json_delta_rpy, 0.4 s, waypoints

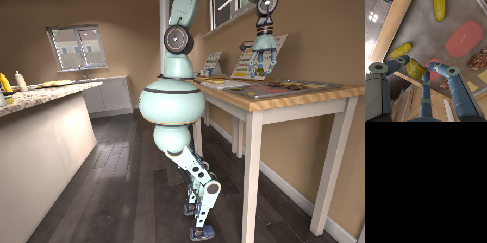R 302 -160 966, 1 0 -100, 99 13 0, 31, tips 0 -46 147, 10 6 146, -11 6 147. Base. Camera -184 -825 1028, 16 93 -32, 98 -20 -9

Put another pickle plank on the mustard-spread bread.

{"arm": {"position": {"x": -4.5, "y": 146.3, "z": 1.0}, "rotation": {"roll": 0.4, "pitch": 0.4, "yaw": -15.6}, "grip": 0.21, "thumb": {"thumb_x": 0.0, "thumb_y": 0.5, "thumb_z": 0.1}, "index": {"index_x": 0.0, "index_y": -0.5, "index_z": 0.5}, "middle": {"middle_x": 0.0, "middle_y": -1.4, "middle_z": -0.3}}, "base": {"forward": 0.2, "left": 0.0, "turn_left": 0.0}}
